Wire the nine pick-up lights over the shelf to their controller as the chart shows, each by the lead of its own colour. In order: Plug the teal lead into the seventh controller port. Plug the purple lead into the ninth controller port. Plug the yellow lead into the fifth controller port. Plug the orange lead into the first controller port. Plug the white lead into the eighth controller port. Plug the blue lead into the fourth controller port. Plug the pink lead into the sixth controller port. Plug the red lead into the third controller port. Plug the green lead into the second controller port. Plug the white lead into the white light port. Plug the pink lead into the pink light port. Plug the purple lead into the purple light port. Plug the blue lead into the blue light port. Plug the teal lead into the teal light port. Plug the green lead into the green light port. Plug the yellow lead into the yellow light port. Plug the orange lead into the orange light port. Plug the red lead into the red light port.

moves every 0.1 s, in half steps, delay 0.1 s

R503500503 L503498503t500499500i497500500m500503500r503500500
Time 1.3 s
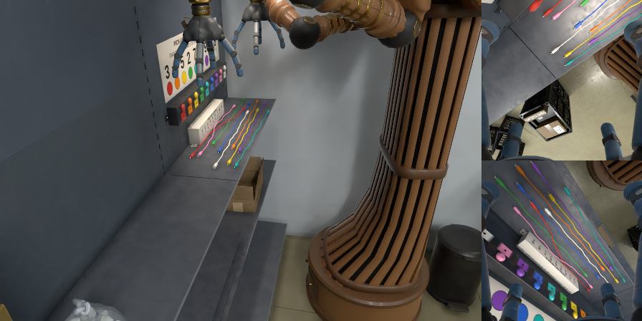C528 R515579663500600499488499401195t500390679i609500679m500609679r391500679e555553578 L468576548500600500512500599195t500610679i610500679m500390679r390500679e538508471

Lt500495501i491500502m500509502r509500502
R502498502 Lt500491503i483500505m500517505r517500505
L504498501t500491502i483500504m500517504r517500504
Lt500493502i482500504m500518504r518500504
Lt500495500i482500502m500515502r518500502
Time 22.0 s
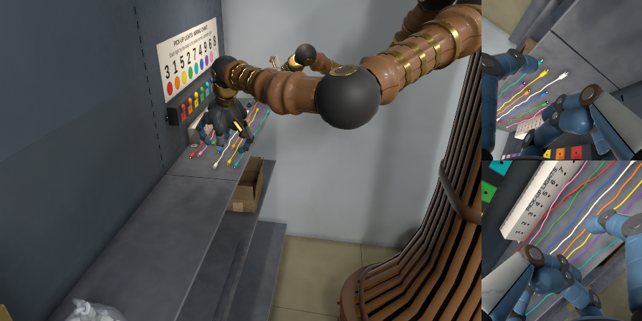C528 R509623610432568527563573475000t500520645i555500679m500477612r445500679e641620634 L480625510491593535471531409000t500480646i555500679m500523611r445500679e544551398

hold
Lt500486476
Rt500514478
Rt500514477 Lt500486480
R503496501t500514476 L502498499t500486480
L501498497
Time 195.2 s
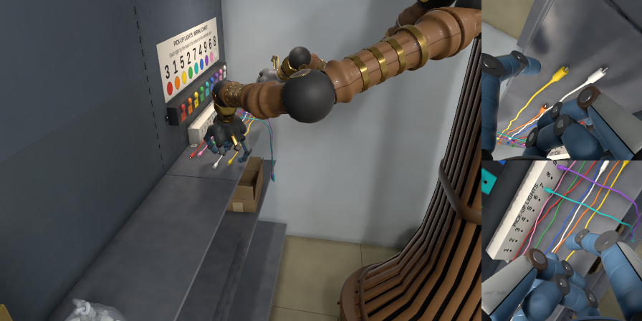C528 R510622609445568548560573466000t500526638i520500679m500478591r480500679e624613635 L480650540495593535456530415000t500474637i550500678m500522587r449500679e532559426

Rm500500502 Li498500499r502500499
Rm500500502 Lt500499498i498500499r502500499
Rm500500502
Lt500496492i495500498m500500504r505500498
L503500501500498500500t500496491i495500498r505500498
L503502501500496500500t500496493i495500498r505500498
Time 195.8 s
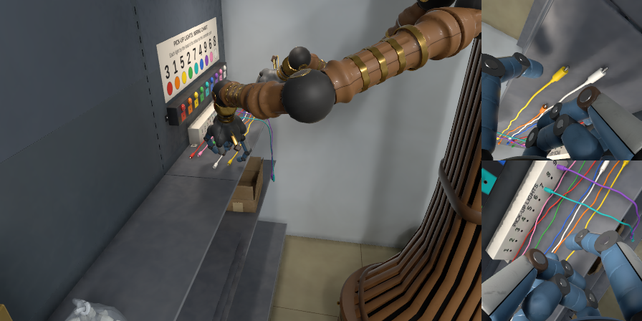C528 R510622609445568548560573466000t500526638i520500679m500478591r480500679e624613635 L480650540495593535457530415000t500473636i544500676m500522587r455500676e532559426

L503506501t500496492i495500498r505500498
L504508501500496500500t500496493i495500498m500500504r505500498
L504508501i495500498r505500498
L504508501500496500500t500496491i495500498r505500498
L502510499i495500498r505500498
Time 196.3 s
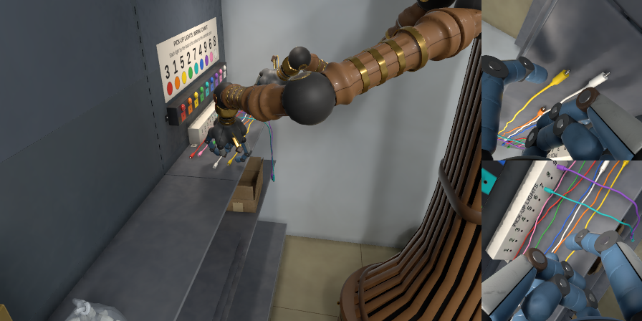C528 R510622609445568548560573466000t500526638i520500679m500478590r480500679e624613635 L480652541494593535459530414000t500473636i538500673m500522588r462500673e532560426

Rm500500502 L502510499500496500500t500496493i495500498r505500498
L503510501t500496492i495500498r505500498
L504510501500498500500t500496493i495500498r505500498
Rm500500502 L504510501500496500500i495500498m499500505r505500498
L504510501t500496491i495500497m499500504r505500497
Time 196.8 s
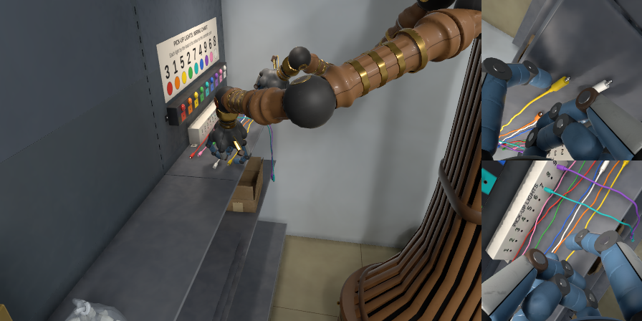C528 R510622609445568548560573466000t500526638i520500679m500478591r480500679e624613635 L480656541494593535462530412000t500472636i531500670m500522588r469500670e533562427

L504510501500496500500i495500498r505500498
L503510501t500496492i495500497r505500497
Rm500500502 L503508501501496502500i495500497r505500497e498502507
Rm500500502 L502506499i495500497m500500504r505500497
Rm500500502 L502504499i496500497r505500497
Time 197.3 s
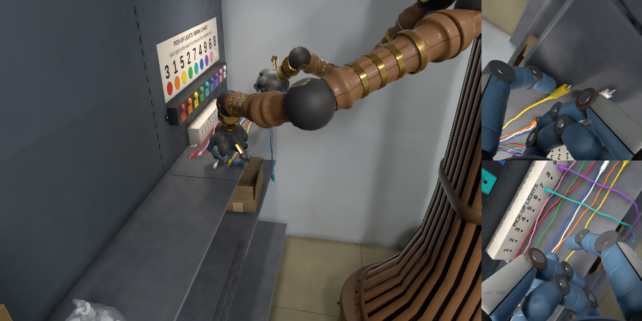C528 R510622609445568548560573466000t500526638i520500679m500478590r480500679e624613635 L480659541492593535465530411000t500472636i523500666m500522589r477500666e533564428

L504504499t500496491i496500497r504500497
L502504499i496500497r504500497
L502504499t500496492i496500497r504500497
L503504501i496500497r504500497
Li496500497r504500497
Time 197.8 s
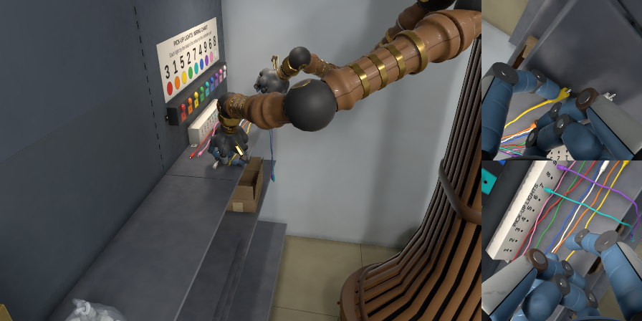C528 R510622609445568548560573466000t500526638i520500679m500478591r480500679e624613635 L480661541492593535465530411000t500472636i516500660m500522589r484500661e534565428

Li496500497r504500497
Lt500496493i496500497m500500504r504500497
Li496500497m500500505r504500497
Rm500500502 Lt500496494i496500497
hold
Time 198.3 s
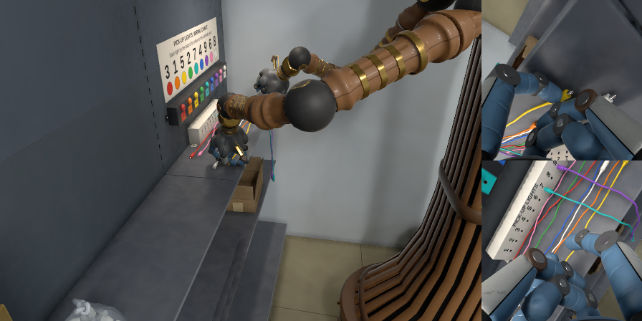C528 R510622609445568548560573466000t500526638i520500679m500478590r480500679e624613635 L480661541492593535465530411000t500472637i513500658m500522589r486500659e534565428

hold
Rm500500502 L502494499
L502492499
L502488499t500496494m500500504r504500497
L502486499
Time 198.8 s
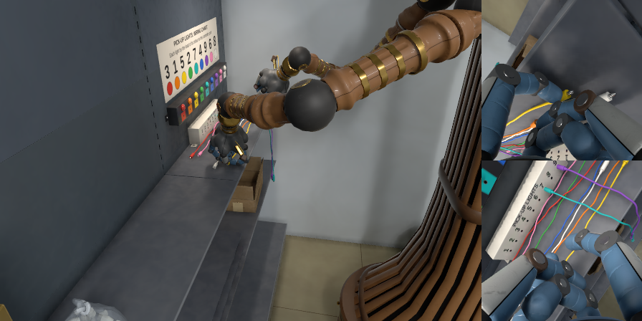C528 R510622609445568548560573466000t500526638i520500679m500478591r480500679e624613635 L480660541492593535465530411000t500472637i513500658m500522590r486500659e534564428

L504484499
Rm500500502 L504482499
Rm500500502 L502482499
L503486501
L503492501
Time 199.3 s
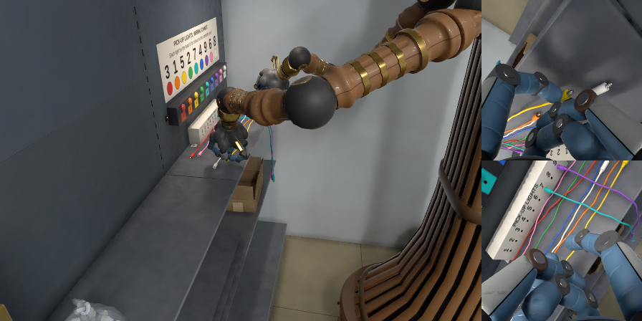C528 R510622609445568548560573466000t500526638i520500679m500478591r480500679e624613635 L480656541492593535465530411000t500472638i513500658m500522590r486500659e533563427

hold
hold
L498488488500504500500
L490480474502510499500
L480486463502518499500e502490487
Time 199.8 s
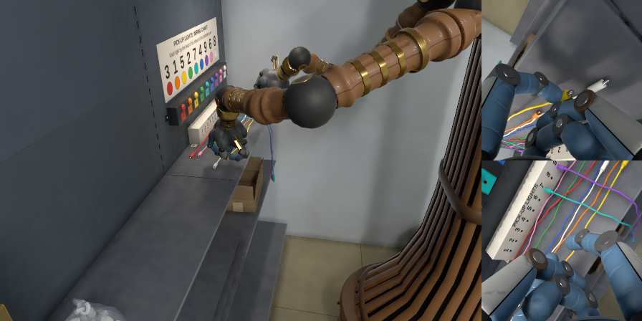C528 R510622609445568548560573466000t500526638i520500679m500478590r480500679e624613635 L479654539493593535463530412000t500472638i513500658m500522590r486500659e533562426

R500498494 L475496456503526501500
R496500476502496499500m500500502 L472498453503530501500
R492502454503492501500 L472500453502532499500
R487502430503486501500 L473498456503532501500
R482504417501482502500m500500502e466498472 L477498461503532501500
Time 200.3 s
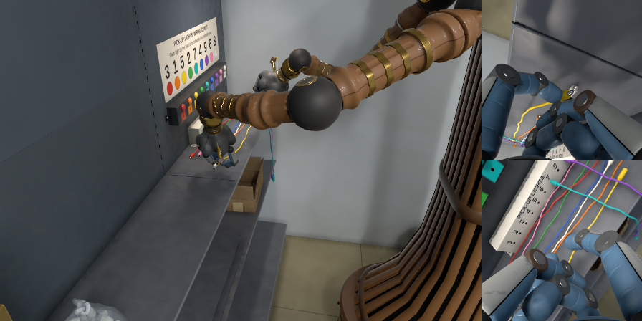C528 R508623602443567547561573469000t500526638i520500679m500478591r480500679e622613634 L472653527503592538441532426000t500472638i513500658m500522590r486500659e535562422

R481504407501480502500e463498469 L482498464503532501500
R482504404503480501500e459494470 L486500467501532502500
R480504405503480503500 L485498471501532502500
R479504403501480504500 L486498473503532501500
R480506405501480502500m500500502 L488498473502532499500e488496532
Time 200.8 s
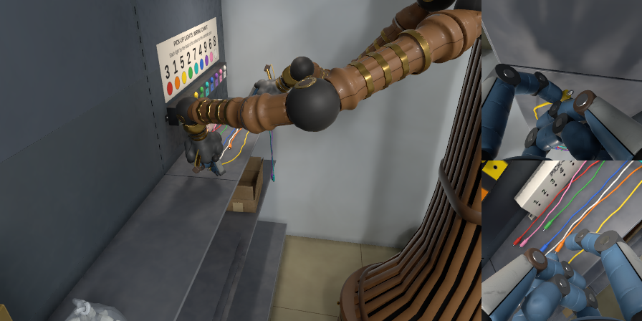C528 R501624575434566537564574483000t500526638i520500679m500478590r480500679e611612626 L467653518514592538421533448000t500472638i513500658m500522591r486500659e534563424

R480504405501478502500m500500502 L488498473501532502500
R478506406501478502500 L488496473501532502500
R478510406499476503500 L490498474502532499500
R478518410498474505500 L488498474501530502500
R475528415494472507500 L490498478501528502500
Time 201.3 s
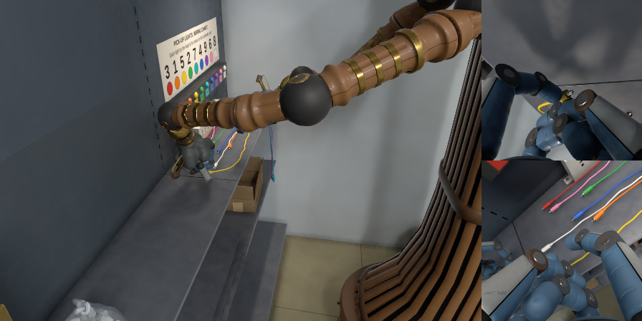C528 R493627547427564524566575497000t500526638i520500679m500478591r480500679e599609617 L463653509525591534409534476000t500472638i513500658m500522590r486500659e532562430

R475540420491468505500 L493498481500522500500
R472548425489466506500 L498498488500516500500
R472552429488464507500
R473552431488464507500e507504502 L503496501
R475548439488466507500m500500502e502502499
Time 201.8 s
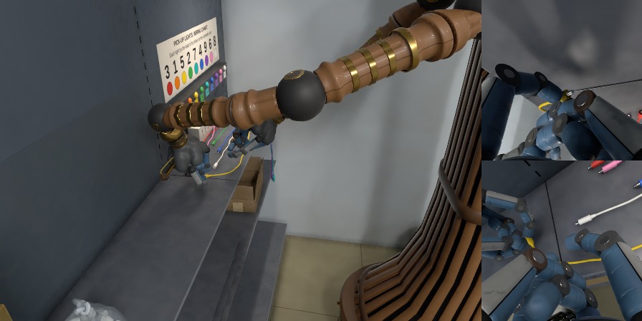C528 R484640524421561496561579511000t500526638i520500679m500478590r480500679e597608613 L461653506529590531406534490000t500472638i513500658m500522590r486500659e530562436

R480544446489470506500e496498499
R484532461491476503500e494494500
R488522474492482503500m500500502e494494500
R496510489
R502502499
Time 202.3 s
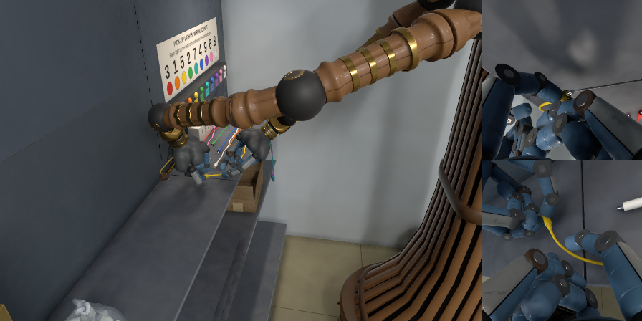C528 R478649511422558475555582518000t500526638i520500679m500478591r480500679e596608612 L461653506529591531406534490000t500472638i513500658m500522590r486500659e530561436

hold
hold
Rm500500502
Rm500500502
hold
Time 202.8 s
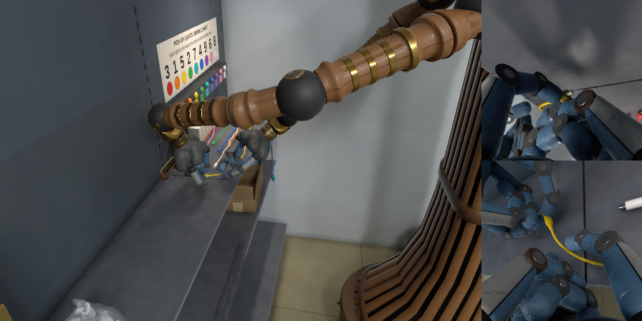C528 R478649511422557475555582517000t500526638i520500679m500478590r480500679e596608612 L461653506529591531406534490000t500472638i513500658m500522590r486500659e530561436

R504498505 L503498503
hold
hold
hold
hold
R493494498502504493500t500508483m500500511
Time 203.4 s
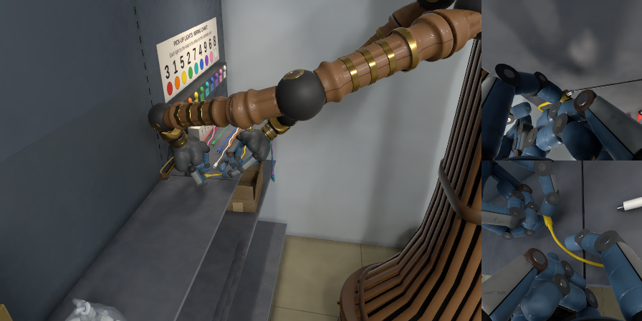C528 R478649511422557475555582517000t500526638i520500679m500478590r480500679e596608613 L461653506529591531406534490000t500472638i513500658m500522590r486500659e530562437

R481490494505508483500
R473486491508510476500t500507485
R470482488509512471500m500501511
R467486486507514472500t500507486m500501511
R470494488506512476500
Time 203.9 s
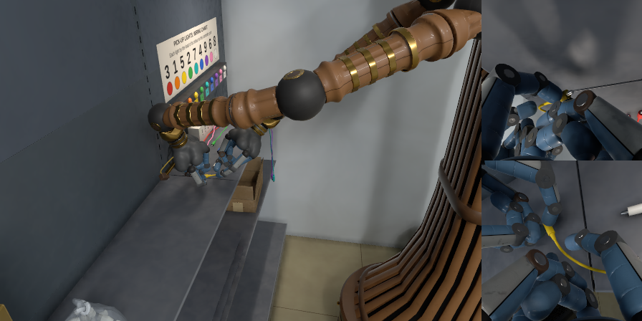C528 R472648510431571483569571516000t500527636i520500679m500477592r480500679e583599605 L461653506529591531406534490000t500472638i513500658m500522590r486500659e530562437

R476506492504506488500
R482514496501502496500
R492512501
Rt500506485
R503498503501500502500
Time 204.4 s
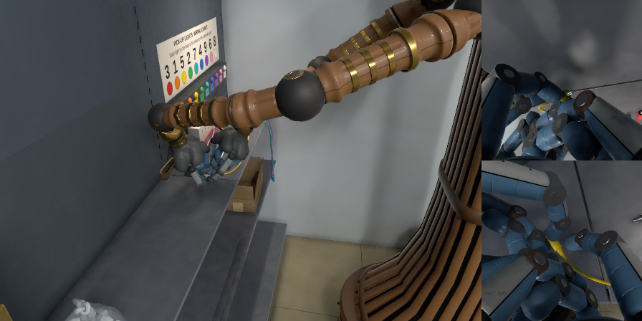C528 R466650507439579489578562513000t500528637i520500679m500477592r480500679e575592596 L461653506529591531406534490000t500472638i513500658m500522590r486500659e530561436

hold
hold
Ri493500499m500501511r507500499
Rt500507486r508500498
Ri492500499r509500497
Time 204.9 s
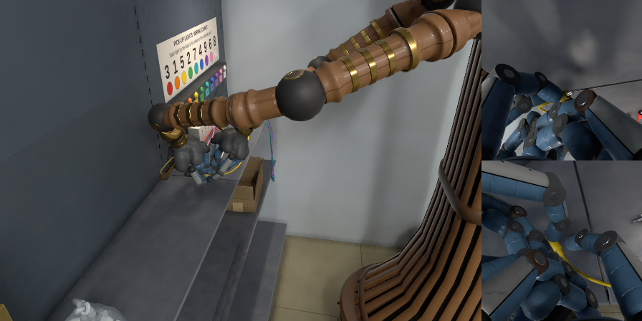C528 R466650507439578489577562514000t500527636i519500679m500477592r482500679e575592596 L461653506529591531406534490000t500472638i513500658m500522590r486500659e530562436

Rt500507485i491500497r510500496
Ri490500496m500501511r510500496
Ri489500495r510500496
Ri488500494r511500495
Rt500506488i486501492r513500493
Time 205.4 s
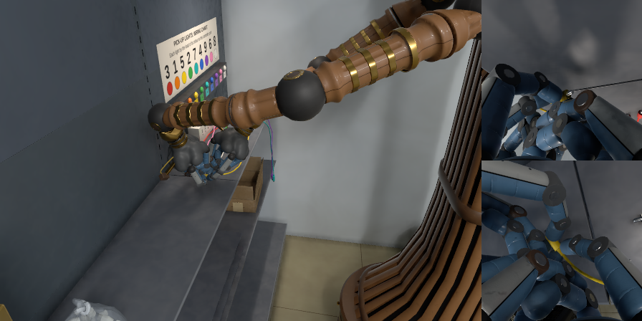C528 R466650507439578489577562514000t500528637i511500678m500477592r488500678e575592596 L461653506529590531406534490000t500472638i513500658m500522590r486500659e530562437

Ri485501491r515500491
hold
Rt500507487
hold
Lt500496494i504500503r496500503
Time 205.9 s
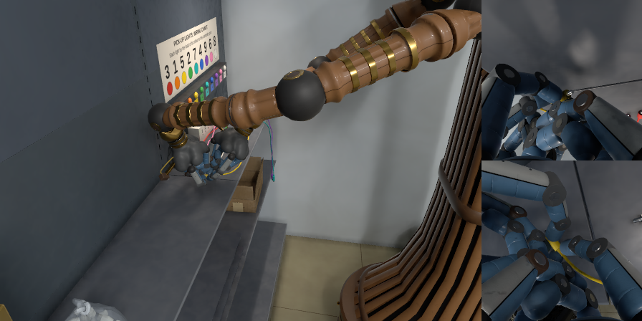C528 R466650507439578489577562514000t500528637i510500678m500477592r489501679e575592596 L461653506529590531406534490000t500472638i513500658m500522590r486500659e530562437

Li502500500r498500500
hold
Lt500496494i504500503r496500503
Li504500503r496500503
Lt500496495i504500503r496500503
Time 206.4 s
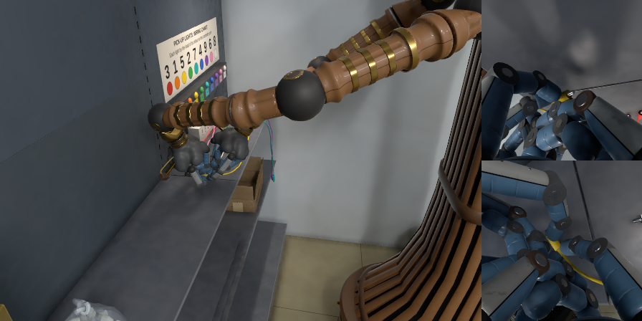C528 R466650507439578489577562514000t500528637i510501678m500477593r489501679e575592596 L461653506529591531406534490000t500472638i515500659m500522590r484500660e530562436

Li504500503m500500505r496500503
Li504500503r496500503
Li504500503r496500503
Li504500503m500500505r495500503
Lt500496493i505500503m500500505r495500503
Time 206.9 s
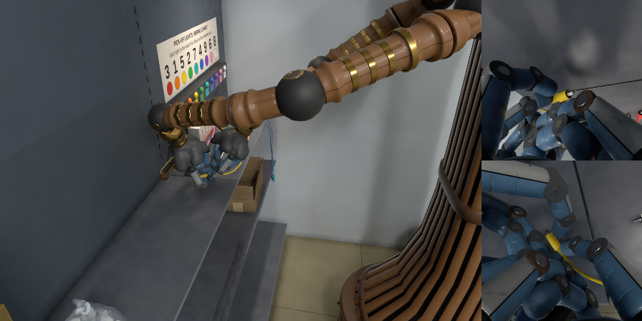C528 R466650507439578489577562514000t500528637i510501678m500477593r489501679e575592596 L461653506529591531406534490000t500471639i522500664m500522590r477500666e530562436

Lt500496492i505500503m500500505r495500503
Lt500496491i505500503m500500505r495500503
R504494501 L504494501t500496491i505500503m500500505r495500503
R513476502 L500478494t500496490i505500502m500500504r495500502
R523454504 L492460484500498500500t500496492i505500502m500500504r495500502e492476503
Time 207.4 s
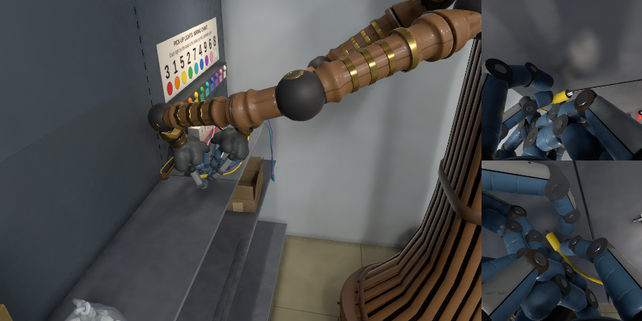C528 R466650507439578489577562514000t500528637i510501678m500477592r489501679e575592596 L461653506529591531406534490000t500471637i529500669m500521588r470500670e530561436

R529432504498500505500 L488446468498490501500i505500502r495500502
R532416501497500510500 L485444454498482501500t500496491i505500502r495500502
R531408497496502512500 L491456446499476498500i505500502r495500502
R530404493494502513500 L494470443499470498500i505500502r495500502
R530402495495502515500 L494478443497468499500t500496492i505500502r495500502e514490457
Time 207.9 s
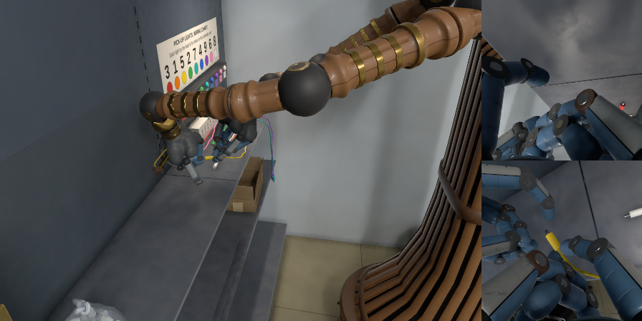C528 R473631507434574488573567512000t500528637i510501678m500477592r489501678e576591603 L457641496525591533408533478000t500471637i536500672m500521588r462500673e531555426

R530402495495502515500 L495480444497468499500i505500502r495500502e513488459
R530402495493504515500 L495478446497468499500t500496491i505500502r495500502e513490461
R528400496493504515500 L497478446497468499500i505500502r495500502e517494460
R530400495495502515500 L497480450497470499500i505500502r495500502e515494467
R530402495495502517500 L498484458499476498500t500496492i505500501r495500501e513496476
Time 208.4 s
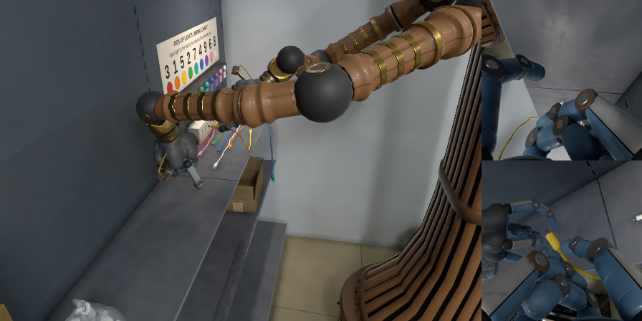C528 R480603505424563485563578506000t500528637i510501678m500477593r489501678e576588607 L454635480515592537420534450000t500471636i544500675m500521588r455500676e537552410

R530402493495502517500 L499488468499482498500i505500501r495500501
R528400494495502515500 L501490478497486499500t500496491i505500501r495500501
R528402496493502515500 L502492489r496500501
R530402495493502515500 L504496499r497500501
R530400495495502515500 L503498503t500496492i502500501r497500501
